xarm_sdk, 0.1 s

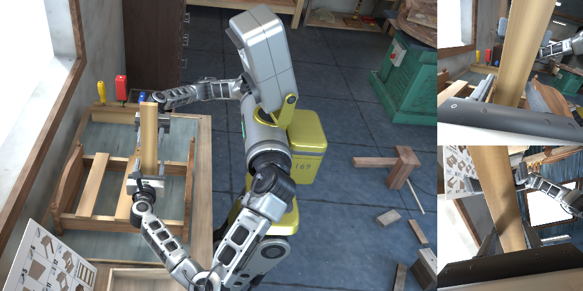R 389 -7 356, 0 100 1, -100 0 0, 50. L 388 -5 267, -1 -100 -3, -100 1 0, 66. Base. Camera 285 884 1166, -9 -74 -67, -99 2 11
right.set_servo_cartesian([389.0, -7.4, 356.4, 25.5, 89.7, 115.5])
right.set_gripper_position(383)
left.set_servo_cartesian([388.4, -5.4, 266.9, 171.7, -88.4, -82.2])
left.set_gripper_position(513)
base.move(0.0, 0.0, 0.0)

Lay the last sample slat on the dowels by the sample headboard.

right.set_servo_cartesian([388.7, -7.2, 356.9, 20.7, 89.6, 110.7])
right.set_gripper_position(305)
left.set_servo_cartesian([388.4, -5.4, 266.2, 180.3, -88.1, -90.8])
left.set_gripper_position(305)
